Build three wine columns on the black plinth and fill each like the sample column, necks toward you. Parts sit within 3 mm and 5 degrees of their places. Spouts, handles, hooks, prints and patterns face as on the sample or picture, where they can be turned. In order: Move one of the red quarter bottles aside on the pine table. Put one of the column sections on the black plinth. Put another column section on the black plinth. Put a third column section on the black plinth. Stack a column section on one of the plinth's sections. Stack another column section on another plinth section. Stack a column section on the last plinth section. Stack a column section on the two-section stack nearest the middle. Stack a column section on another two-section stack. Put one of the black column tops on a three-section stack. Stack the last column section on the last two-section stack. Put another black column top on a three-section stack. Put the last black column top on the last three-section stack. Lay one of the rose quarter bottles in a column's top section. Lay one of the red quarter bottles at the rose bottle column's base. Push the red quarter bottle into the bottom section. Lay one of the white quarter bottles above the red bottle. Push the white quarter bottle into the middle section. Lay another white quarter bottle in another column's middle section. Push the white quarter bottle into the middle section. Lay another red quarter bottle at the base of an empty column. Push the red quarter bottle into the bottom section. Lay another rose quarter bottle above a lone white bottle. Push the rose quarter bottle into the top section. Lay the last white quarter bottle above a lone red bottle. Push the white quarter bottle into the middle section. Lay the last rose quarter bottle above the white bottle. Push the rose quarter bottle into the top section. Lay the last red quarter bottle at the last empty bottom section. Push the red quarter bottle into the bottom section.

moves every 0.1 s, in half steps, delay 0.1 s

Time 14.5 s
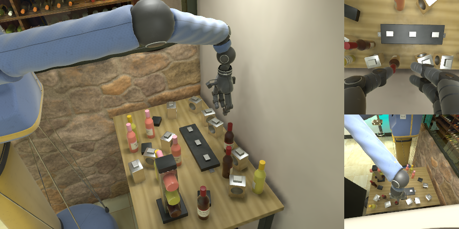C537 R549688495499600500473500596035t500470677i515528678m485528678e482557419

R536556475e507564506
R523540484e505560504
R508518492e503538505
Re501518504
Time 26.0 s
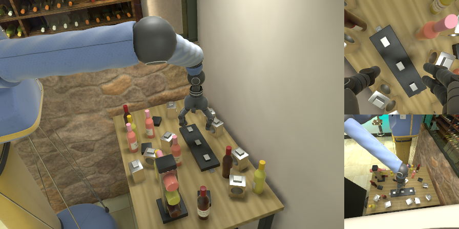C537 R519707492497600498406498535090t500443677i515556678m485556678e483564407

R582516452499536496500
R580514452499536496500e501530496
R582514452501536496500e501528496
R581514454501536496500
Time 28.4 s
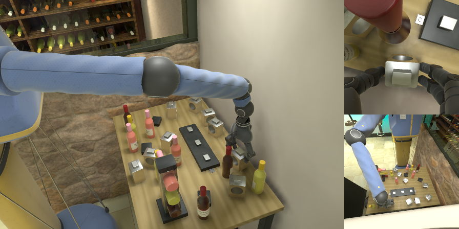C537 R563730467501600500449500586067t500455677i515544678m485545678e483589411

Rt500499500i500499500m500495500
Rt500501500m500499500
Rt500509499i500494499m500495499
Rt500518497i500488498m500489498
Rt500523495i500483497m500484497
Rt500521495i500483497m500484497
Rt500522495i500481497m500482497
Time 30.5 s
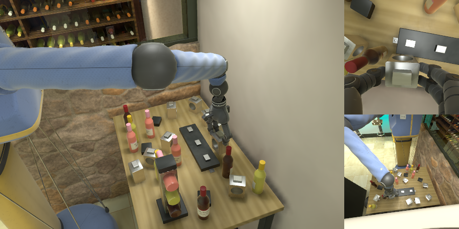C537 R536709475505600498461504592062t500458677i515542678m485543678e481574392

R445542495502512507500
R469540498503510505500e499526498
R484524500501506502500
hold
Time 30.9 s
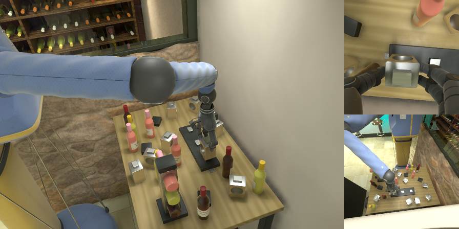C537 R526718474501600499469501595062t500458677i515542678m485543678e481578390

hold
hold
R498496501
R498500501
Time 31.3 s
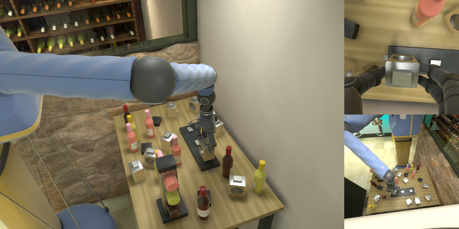C537 R525718474501600499469501595062t500458677i515542678m485543678e481579390

R498506499
R498508499
R498506499
R498504501
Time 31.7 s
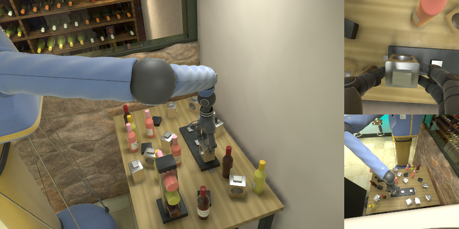C537 R526720474501600499469501595062t500458677i515542678m485543678e481580390

R498504501
R498504501
R498504501
R498504501
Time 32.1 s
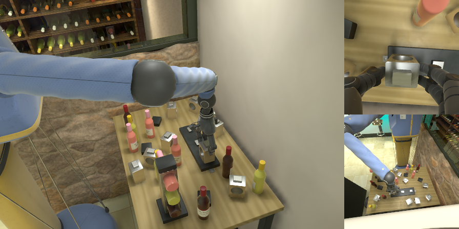C537 R526722474501600499469501595062t500458677i515542678m485543678e481581391

R498504501
R498504501
R498504501
R498502501
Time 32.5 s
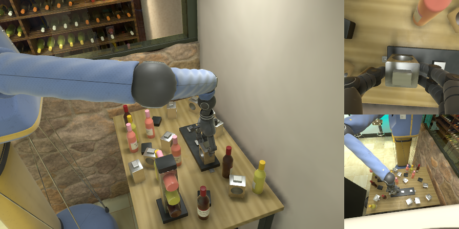C537 R526724474501600499469501595062t500458677i515542678m485543678e481583391

hold
hold
R498502501t500511498i500491499m500491499
Rt500500501i500499500m500499500
Rt500499500i500501500m500501500
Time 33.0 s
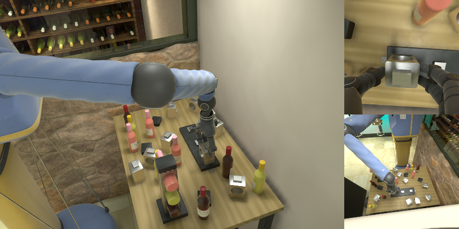C537 R526724474501600500469501595063t500457677i515543678m485543678e481583391

Rt500498500i500503500m500503500
Rt500497499i500504500m500504500
Rt500492500i500508500m500508500
Rt500498500i500501500m500501500
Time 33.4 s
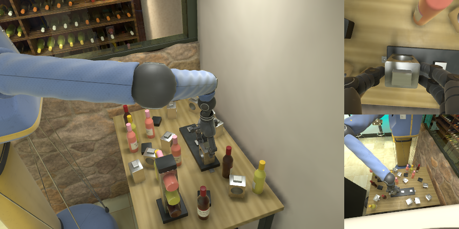C537 R526725474501600499469501595073t500452677i515548678m485548678e481583391

R496480501500502500500t500492500i500506500m500506500
R496458501t500492500i500507500m500507500
R493442510
R489436524500502500500e504468509
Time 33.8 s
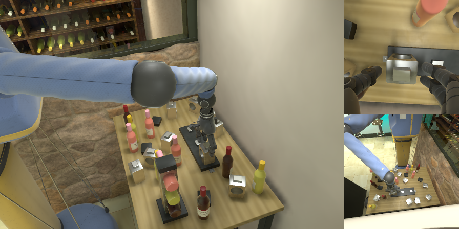C537 R525718475501600500470501595088t500444677i515555678m485555678e481579390

R481442547499506502500e506472531
R472448571499508502500e510482546
R465458590500506500500e509492558
R459470596500506500500e508500567
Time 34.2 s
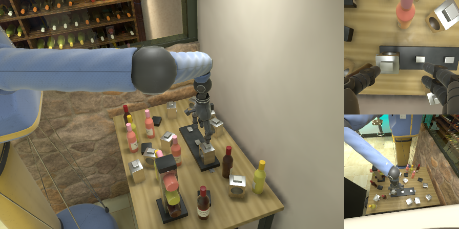C537 R520707489500600500474500597090t500443677i515556678m485556678e482574398

R460474599499508502500e510500575
R460478599499508502500
R454486597500510500500
R452484599500512500500
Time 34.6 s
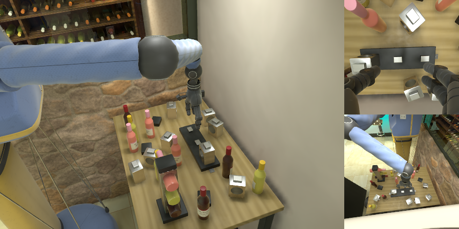C537 R511703510500600500481500598090t500443677i515556678m485556678e483574414

R452488599502512501500e501510579
R450494596500510500500
R450500596500510500500
R450508598501510498500
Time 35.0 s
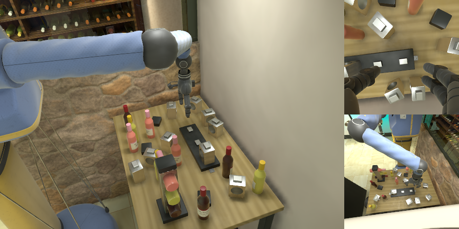C537 R501702532499600500489500599091t500443677i515556678m485556678e483577432

R452510597501508498500e486524587
R452512597e483522593
R455516595502504499500e481526590
R455522595502506499500e476530587
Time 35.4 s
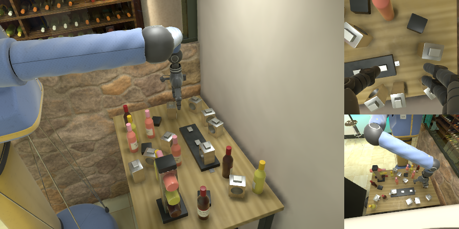C537 R491705553500600500494500600091t500443677i515556678m485556678e479581452

R458530590501506498500e470532591
R461536582501504498500
R468542564501504498500
R482542536
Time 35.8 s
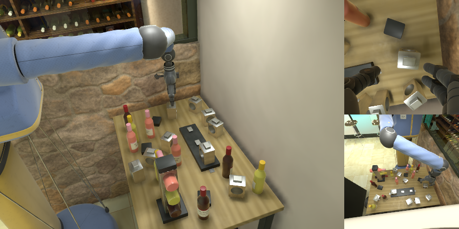C537 R483714571500600500498500600091t500443677i515556678m485556678e473588469

R492530514502502499500
R497510503
hold
hold
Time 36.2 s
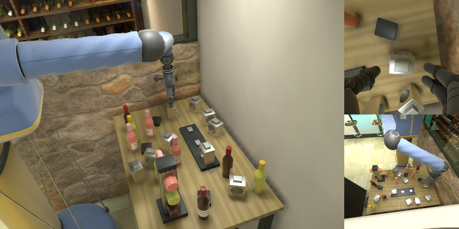C537 R482718573500600501499499600091t500443677i515556678m485556678e471591471

R496500501t500501500i500499500m500499500
R496512501t500505500i500495500m500495500
R496524501
R496534499498502499500t500504500i500495500m500495500
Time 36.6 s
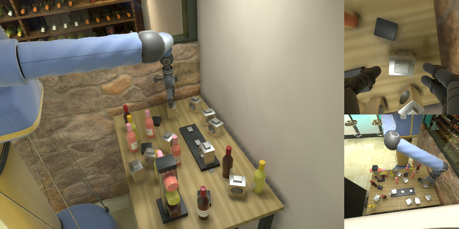C537 R481721573500600501499499600083t500446677i515552678m485552678e471594471

R498538499t500504500i500495500m500495500
R496536501t500505500i500495500m500495500
R496530501i500495500m500495500e492518508
R498518501t500505500i500495500m500495500
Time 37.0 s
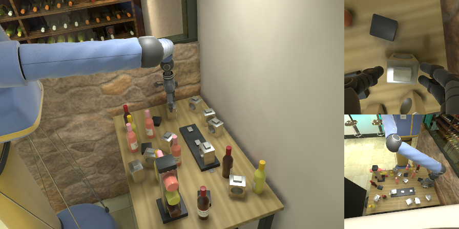C537 R481729572500600500500500600073t500451677i515547678m485547678e469598473

R498508501t500505500i500495500m500495500
Rt500505500i500495500m500495500
Rt500505500i500495500m500495500
Rt500504499i500497499m500497499
Rt500512497i500491498m500491498
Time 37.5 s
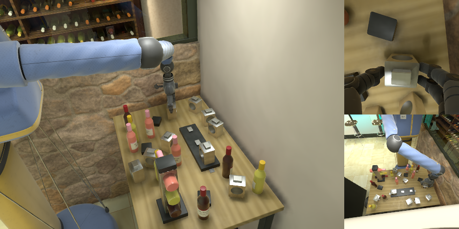C537 R482731572500600500500500600063t500457676i515542678m485542678e469599474

Rt500520495i500485497m500485497
Rt500521495i500484497m500484497
R498494501t500522495i500483497m500483497
R498476499500498500500
R502456492500494500500
R516446473500492500500
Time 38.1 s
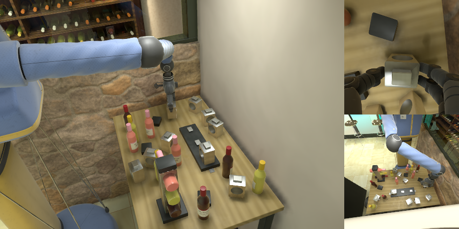C537 R482726571501600500498500600062t500457676i515542678m485542678e471596472

R526444451500490500500
R540450432502492499500e531458434
R547460420502492501500
R551474414500494500500
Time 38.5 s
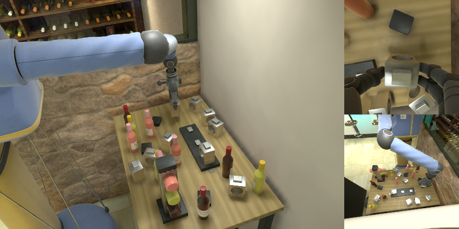C537 R490716558501600502491498600062t500457676i515542678m485542678e477587457

R551486413498494499500
R551498414498490499500
R548504416498486501500e512488441
R540506424496482501500
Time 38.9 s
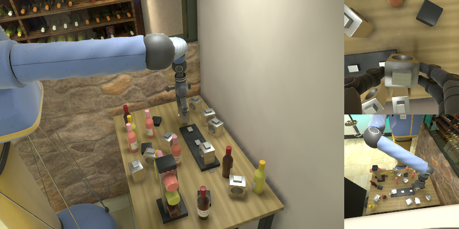C537 R502716538501600501483499599062t500457676i515542678m485542678e481584441

R531506440496480499500
R517512463498480499500
R507510483498486499500
R501504496498492499500
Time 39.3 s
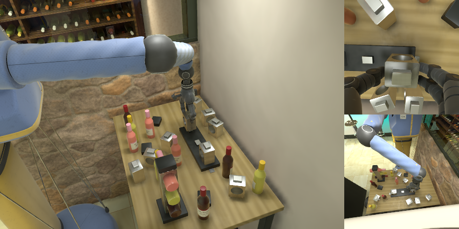C537 R507718529501600500470501595062t500457676i515542678m485542678e482583435

hold
R498498501
hold
hold
hold
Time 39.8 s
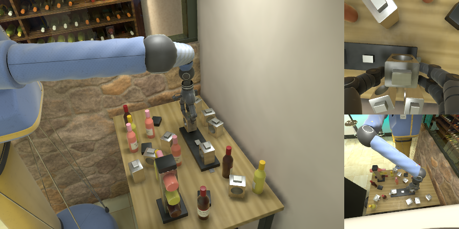C537 R508719529501600499469501595062t500457676i515542678m485542678e482583435

R498498501
R498502501502500501500
R496506501
R496506499
R498506501
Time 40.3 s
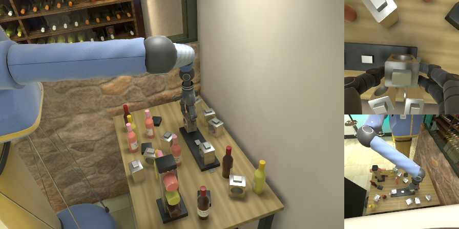C537 R507720529501600500469500595062t500457676i515542678m485542678e482584435

R498504501500502500500
R498506501
R498506501
R498506501
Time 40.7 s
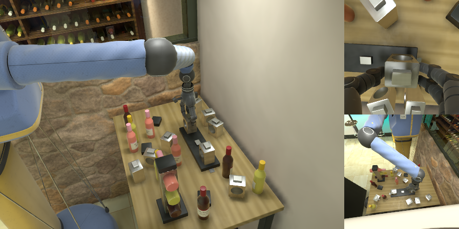C537 R508722529501600500469500595062t500457676i515542678m485542678e482586435

R498504499
R496504499
R496506501
R498504501
